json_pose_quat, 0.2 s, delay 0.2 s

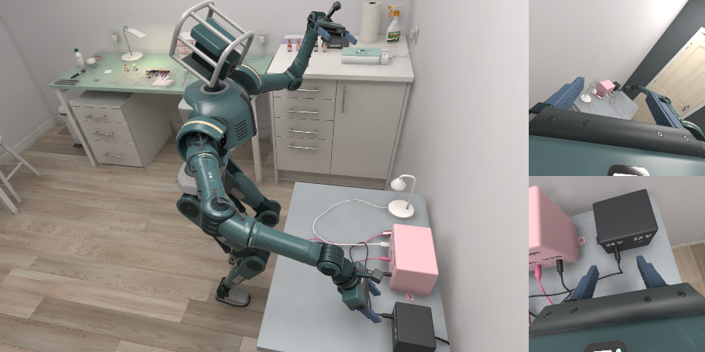R 614 -544 81, 61 -2 -79, -1 -100 2, 68. L 445 275 487, 52 -85 -7, -80 -51 32, 110. Base. Camera 489 -1061 962, -21 73 -65, 97 22 -7
{"right": {"position": [0.614, -0.544, 0.081], "rotation": [0.010, 0.946, 0.000, 0.324], "gripper": 0.068}, "left": {"position": [0.445, 0.275, 0.487], "rotation": [0.426, 0.687, -0.252, 0.533], "gripper": 0.110}, "base": [0.000, 0.000, 0.000]}

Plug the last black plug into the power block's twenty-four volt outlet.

{"right": {"position": [0.561, -0.502, 0.142], "rotation": [0.009, 0.923, -0.002, 0.386], "gripper": 0.110}}
